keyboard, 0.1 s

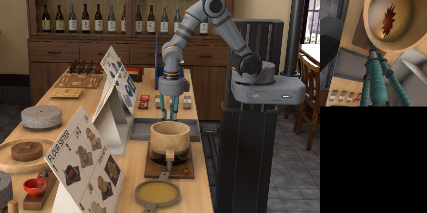R 54 667 1710, 0 100 0, -36 0 -93, 27. Base. Camera 772, 1 32 95, 100 -2 0

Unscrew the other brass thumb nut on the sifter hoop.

> q1 x7
